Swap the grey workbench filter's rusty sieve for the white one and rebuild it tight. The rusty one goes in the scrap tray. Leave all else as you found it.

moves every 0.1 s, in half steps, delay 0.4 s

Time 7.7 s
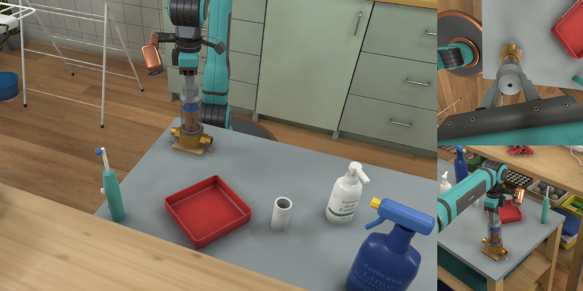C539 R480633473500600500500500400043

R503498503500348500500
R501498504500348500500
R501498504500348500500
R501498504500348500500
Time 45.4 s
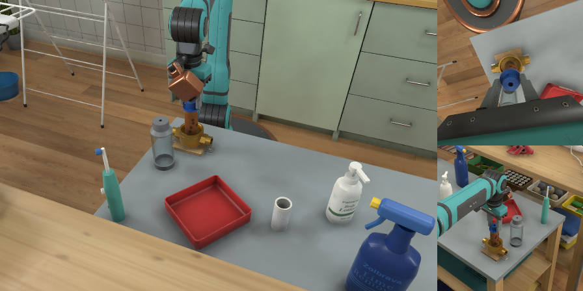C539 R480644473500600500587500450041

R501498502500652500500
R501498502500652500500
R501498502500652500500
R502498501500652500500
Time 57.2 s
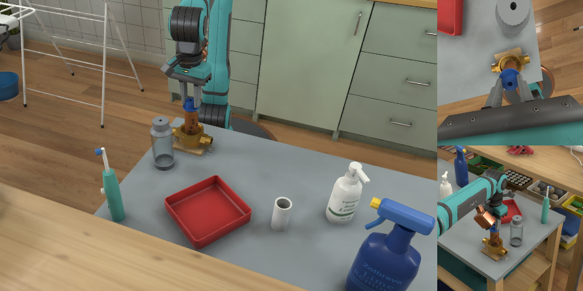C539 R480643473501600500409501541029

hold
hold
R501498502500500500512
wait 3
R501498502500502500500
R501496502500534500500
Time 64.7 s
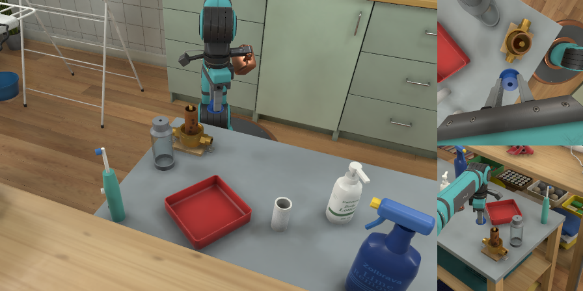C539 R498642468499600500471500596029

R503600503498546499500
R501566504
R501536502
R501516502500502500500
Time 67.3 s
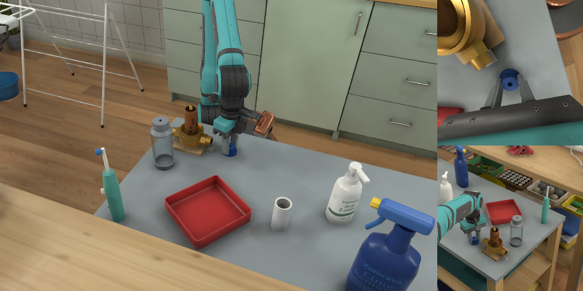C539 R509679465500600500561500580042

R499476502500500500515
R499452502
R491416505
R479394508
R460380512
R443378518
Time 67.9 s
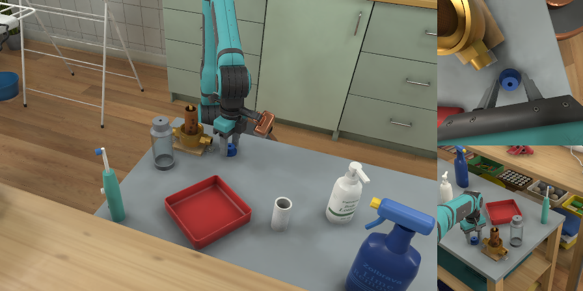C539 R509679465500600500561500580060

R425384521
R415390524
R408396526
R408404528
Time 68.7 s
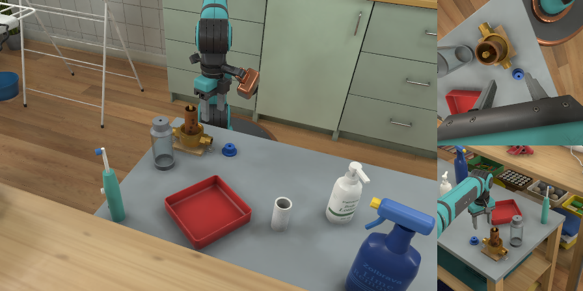C539 R496649468501600500561500580060

R483572507
R495572504
R499560502
R501544502
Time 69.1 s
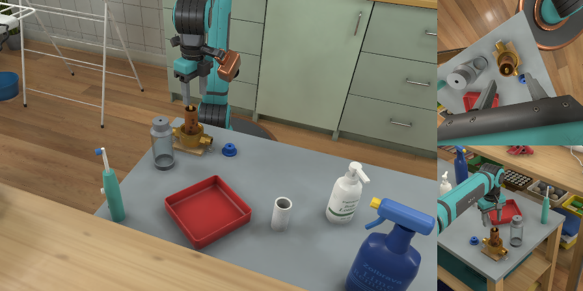C539 R482638472501600500561500580060

R501526502
hold
hold
hold
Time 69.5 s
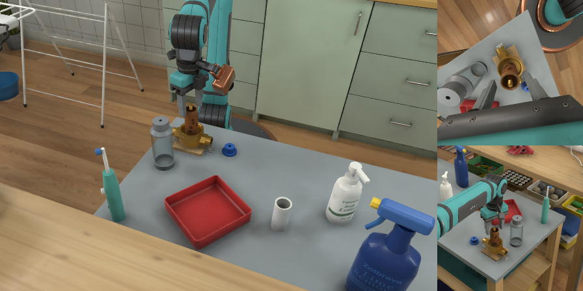C539 R480650473500600500561500580060

R501498502498502501475
hold
hold
R501498502500500500500
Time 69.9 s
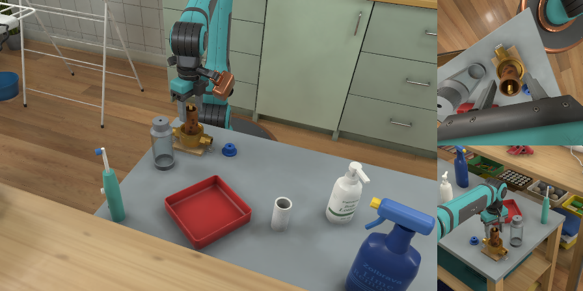C539 R480653473500600500561500580060

hold
R500498500500500500496
hold
hold
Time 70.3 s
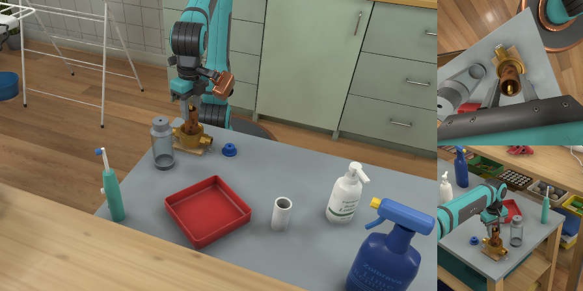C539 R480653473500600499561500579039

hold
R501474502
R502446501
R501406502
R501380502
R501362502500498500500
R501360498
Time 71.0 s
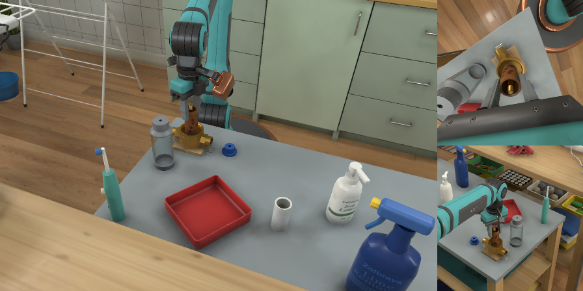C539 R480653473500600500561500579039

R505382482
R509414460
R516464427
R521506400
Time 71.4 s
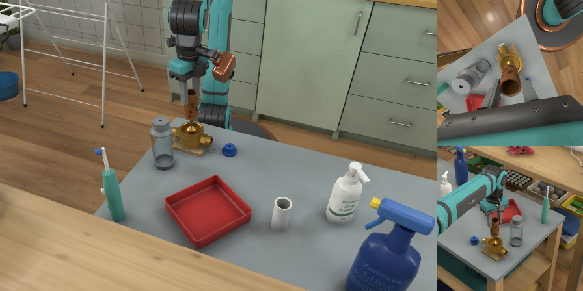C539 R480636473500600499561501579039

R526540380
R528558371
R529564369
R527568370
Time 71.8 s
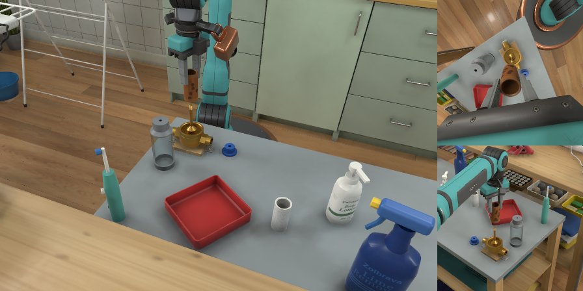C539 R481621468500600499561500580039

R527568370
R527568370500498500500
R527570370
R528568371
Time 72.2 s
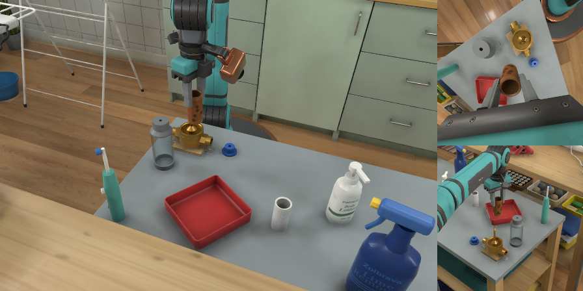C539 R485629448500600500561500580039

R527568376
R525562383
R520552403
R515538427
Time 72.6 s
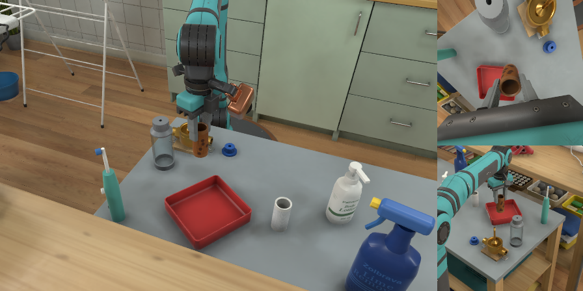C539 R489639427500600501560500580039

R508520456
hold
hold
hold
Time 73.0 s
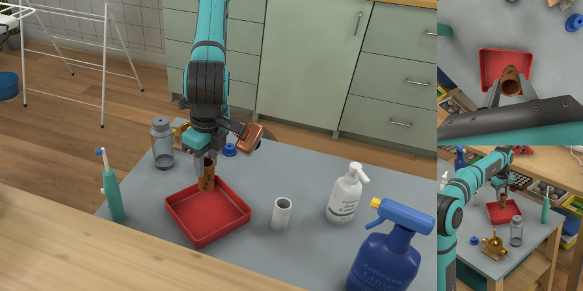C539 R493650408500600501560499580039

hold
R501514502
R501532502
R501548502
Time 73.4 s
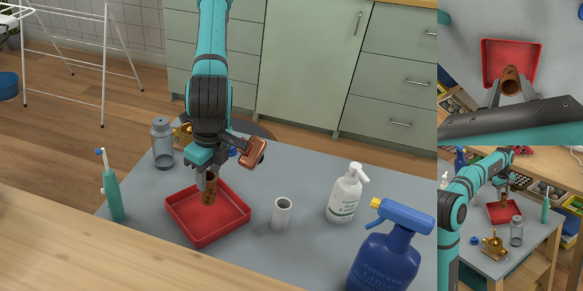C539 R494653402500600500560500580039

R499556504
R499548504
R499536504498500501500
R499526502
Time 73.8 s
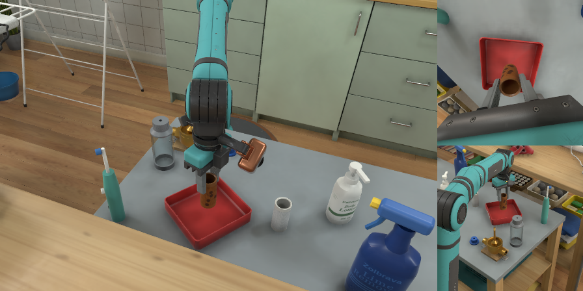C539 R494655402500600500560500580039

R501520502
hold
hold
hold
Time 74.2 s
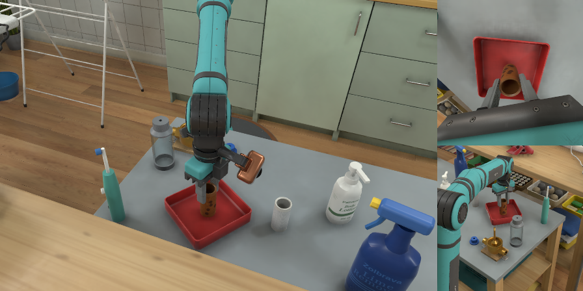C539 R494664402500600500560500580039

R501498502
hold
hold
hold
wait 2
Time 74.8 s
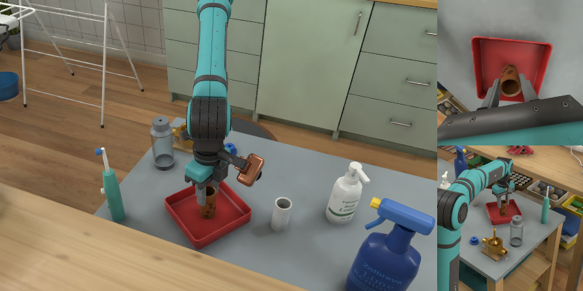C539 R494665402500600500560500580039

hold
hold
R499496502500500500513
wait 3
R501498502500500500512
R501490502
R501478502
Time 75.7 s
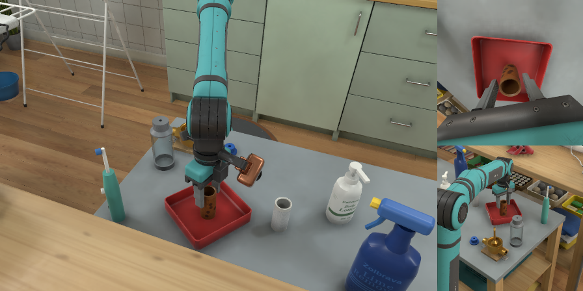C539 R494665402499600500560500580052

R501460504
R501442504
R515436500499510498500
R532442497499528498500
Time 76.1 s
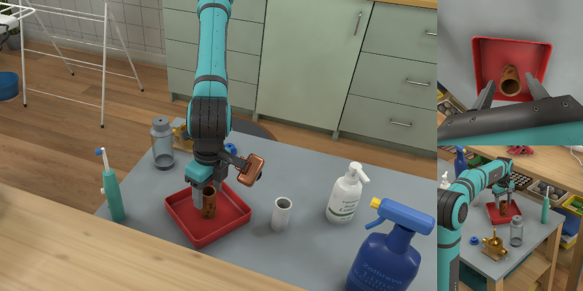C539 R494665402499600500560500580064

R558458492500554500500
R582470487500580500500
R598482485500600500500
R608490484498610501500
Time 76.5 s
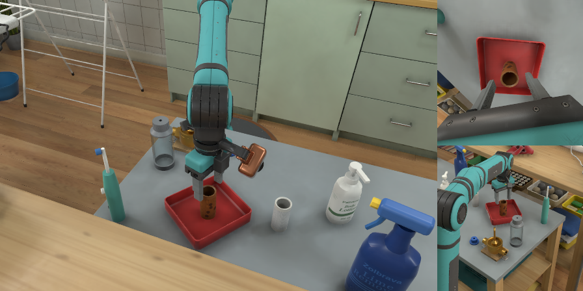C539 R495658402500600500561500580064

R610496483500604500500
R612498485500588500500
R608498484500560500500
R604498485500534500500
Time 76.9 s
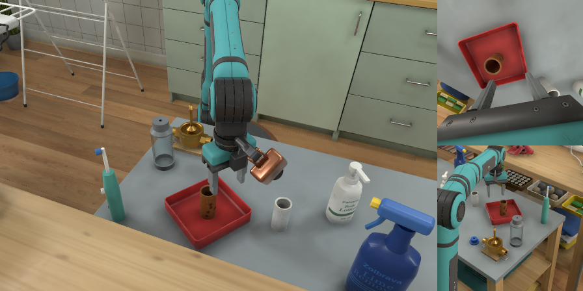C539 R505653400500600500585500553064

R590498487
R574498489
R554498493
R536496496
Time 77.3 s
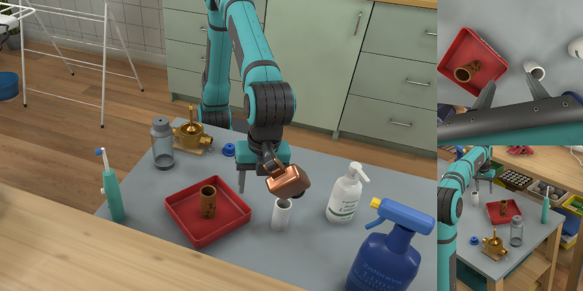C539 R525653397499600501600501503064

R523496500
hold
hold
hold
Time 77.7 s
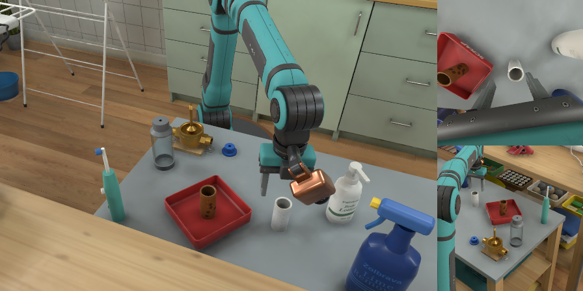C539 R536653395499600501600501499064

hold
hold
hold
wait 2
R499496502
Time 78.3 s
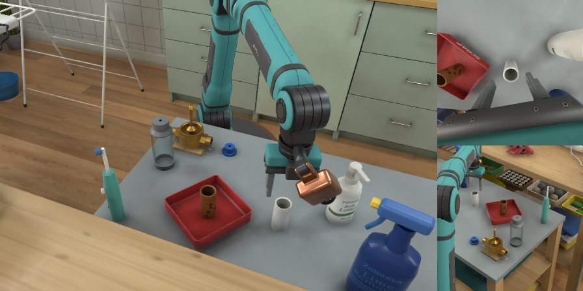C539 R538653395500600501600500499064

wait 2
R499518502498500501497
R501540502498500501497
R501560502
R502566501
R501558502
R501542502
R501524504
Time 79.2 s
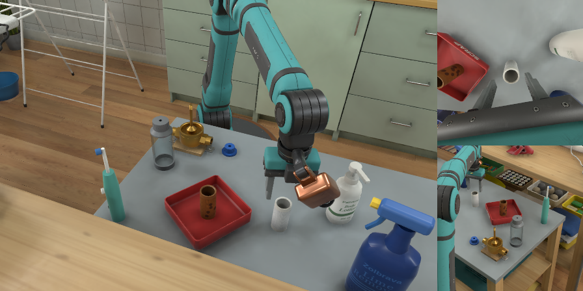C539 R538656395499600500600501499061

hold
hold
hold
R499498502499500498474
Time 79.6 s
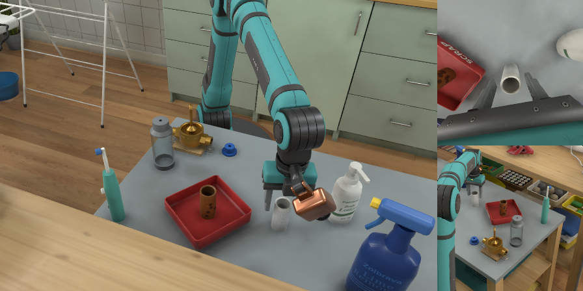C539 R538666395499600500600501499061

hold
hold
hold
hold
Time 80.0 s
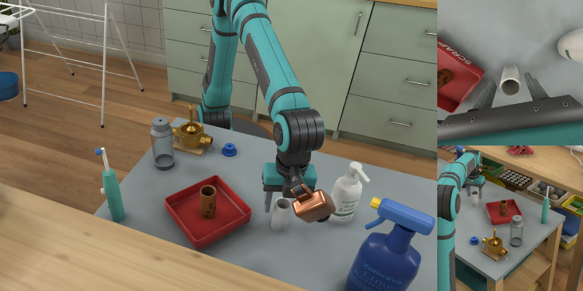C539 R538666395499600500600501499060

hold
R499476504500498500500
R493454512500494500500
R476432534500490500500
R455424561500486500500
R437424587500484500500
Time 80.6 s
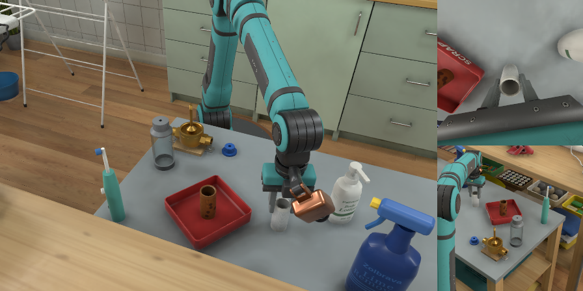C539 R538667395500600500600500499039

R427430602500484500500
R421438610501482502500
R418440613501482502500
R418442613501482502500
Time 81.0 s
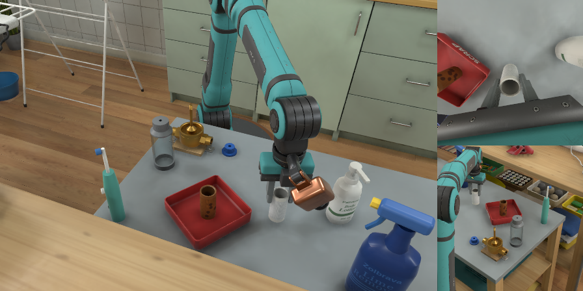C539 R536660397500600500600500502039

R418442615500482500500
R418442613500482500500
R418442613500482500500
R418442613500484500500
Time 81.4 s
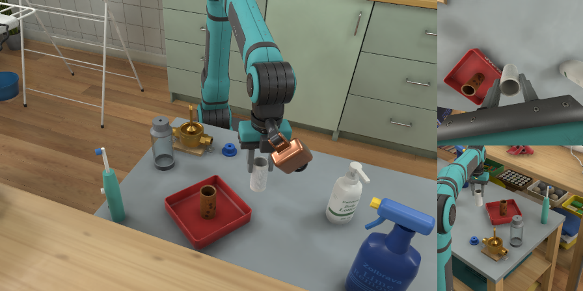C539 R523649414500600500599500513039

R418444615501484502500
R418442615501482502500
R418444615502482501500
R418442613502482499500
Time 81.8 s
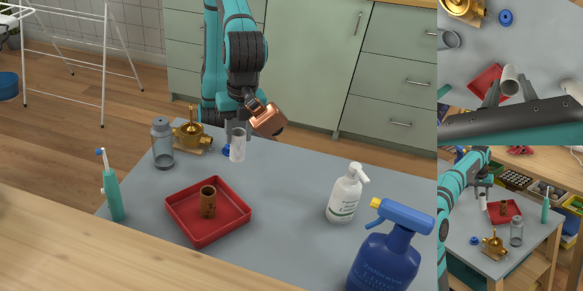C539 R512641429500600499598500521039

R418444613500484500500
R421450610500486500500
R425462602501488502500
R442482581
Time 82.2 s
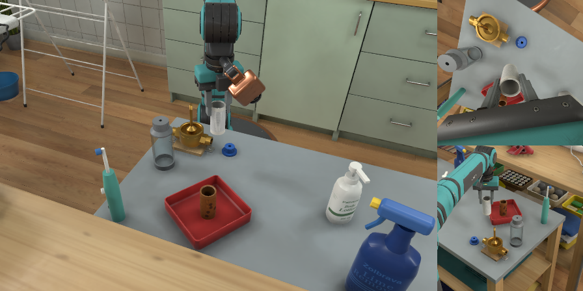C539 R498631449500600499595500532039

R460502557
R478510531
hold
hold
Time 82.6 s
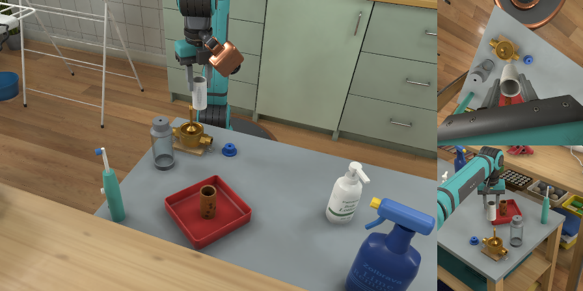C539 R486624464501600499592500539039

hold
hold
hold
hold
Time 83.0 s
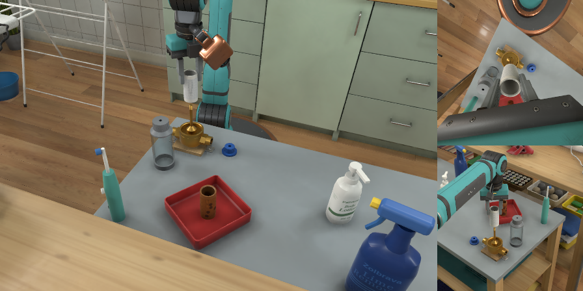C539 R480624473500600500591500541039

R502500501
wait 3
R502522501
R502550501
R501578502
R501594502
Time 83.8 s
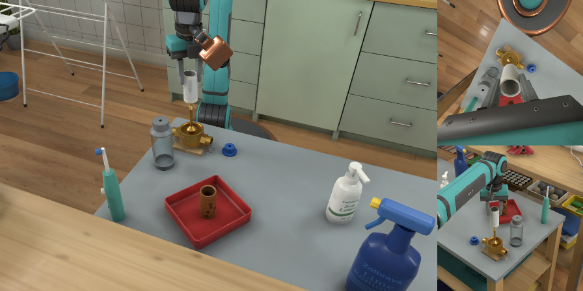C539 R480625473500600500591500541039

R501600502
R501600502
R501584502
R501564502
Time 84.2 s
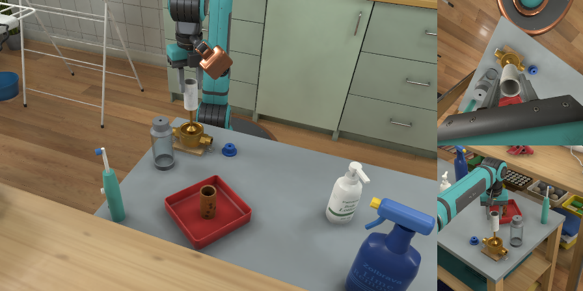C539 R480633473500600500591500541039

R501546502
R501534502
hold
R503510503
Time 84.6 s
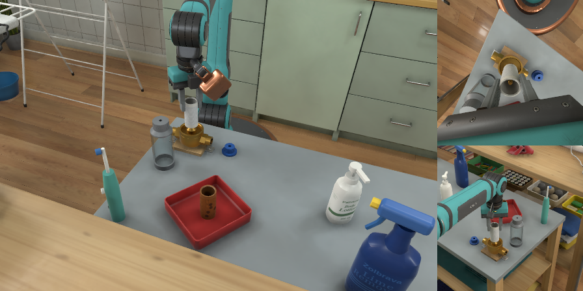C539 R480648473500600500591500541039

R502502501
hold
hold
R501498502
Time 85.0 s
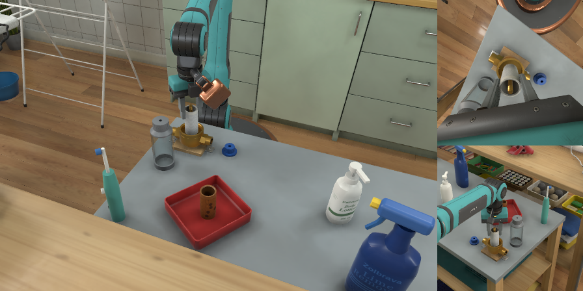C539 R480653473500600500591500541039

hold
hold
hold
R501498502500500500513
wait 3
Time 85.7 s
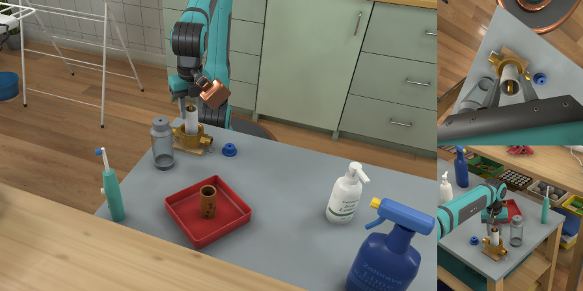C539 R480653473500600500591500541039

R502490501
R502472501500496500500
R502450501500494500500
R502430501500490500503
R512426499500488500500
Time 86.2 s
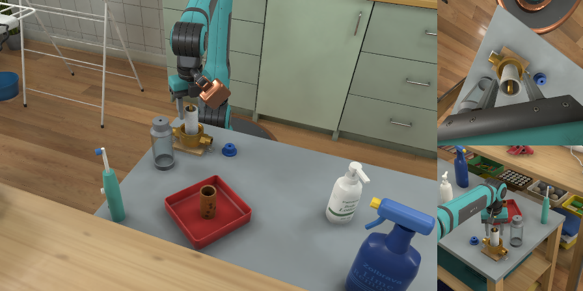C539 R480653473500600500591500541052

R533440493500488500500
R562466484500488500500
R591498476500488500500
R610524471500486500500
